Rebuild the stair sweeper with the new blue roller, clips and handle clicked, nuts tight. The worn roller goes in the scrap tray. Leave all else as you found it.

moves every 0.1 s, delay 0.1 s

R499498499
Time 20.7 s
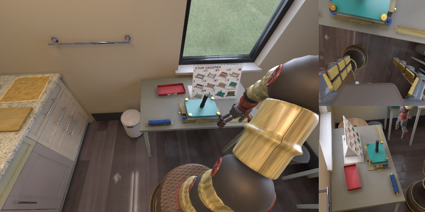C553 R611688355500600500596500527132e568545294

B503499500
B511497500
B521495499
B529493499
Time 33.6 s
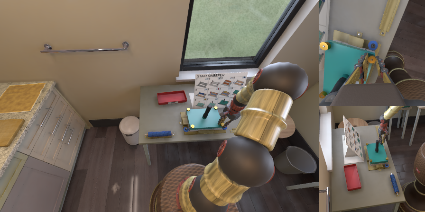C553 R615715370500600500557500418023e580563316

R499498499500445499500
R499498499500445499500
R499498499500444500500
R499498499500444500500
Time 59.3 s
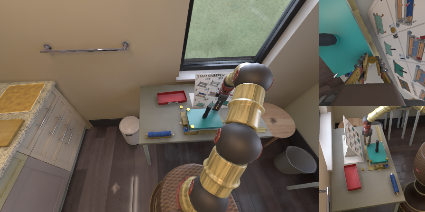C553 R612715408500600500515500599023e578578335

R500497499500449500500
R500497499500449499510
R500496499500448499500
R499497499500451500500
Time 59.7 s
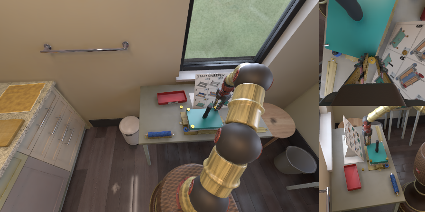C553 R613715408500600500442500581024e578578335

R500497499500470500500
R499499498500493500500
R499499498500521500500
R499498498500544500500
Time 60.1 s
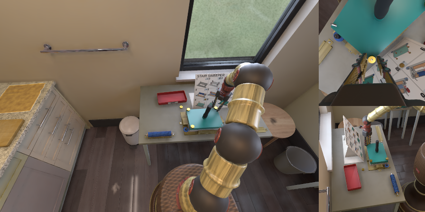C553 R613715408500600500431500573033e578578335

R499498498500554500500
R499498499500555500500
R499498499500555500500
R499498499500556500500
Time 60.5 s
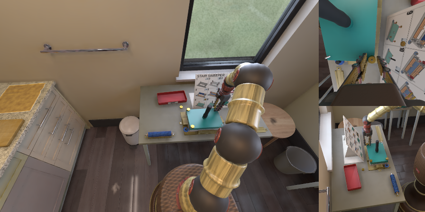C553 R612715408500600500506500600033e578578335

R500498498500556500500
R500498498500555500500
R499498499500555499500
R499498499500555499500
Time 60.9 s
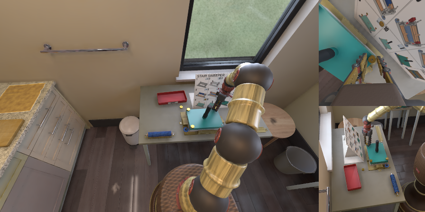C553 R613715408500600500578500563033e578578335

R499498499501555500500
R500498499501556500500
R500498499500556500500
R499498499500555500500
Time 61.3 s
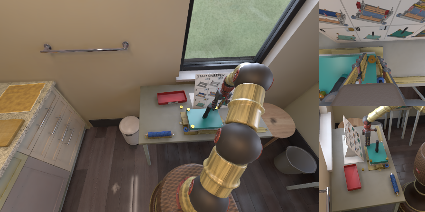C553 R613715408500600500599500485033e578578335

R499498499500555500500
R499498498500555500500
R499498498501555500500
R499498498501556500500
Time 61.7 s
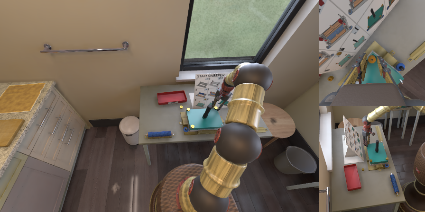C553 R612715408500600500556500417033e578577335

R500498499500556500500
R500498499500555500500
R499498499500555500500
R499498499501555500500
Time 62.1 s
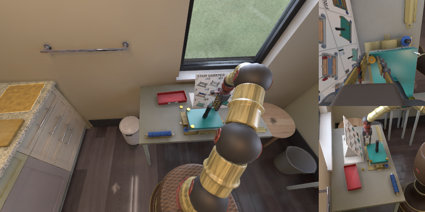C553 R613715408500600499477499403033e578578335

R499498499501555500500
R499498498500556500500
R500498499500556500500
R500498499501555500487
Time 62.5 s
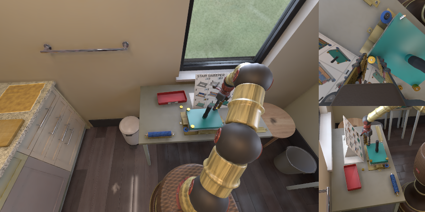C553 R613715408500600500412500452033e578578335

R499498499501555500500
R499498498500551500500
R499498499500532500500
R499498499500512500500
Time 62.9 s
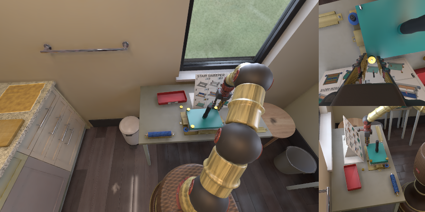C553 R613715408500600500402500518025e578578335

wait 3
R499498499500500500494
hold
hold
R500498499500477500500
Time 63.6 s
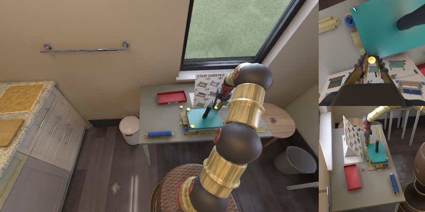C553 R612715408500600500402500520023e578578335

R500497499500454500500
R499498499500445500500
R499498499501444500500
R499498499501444500500
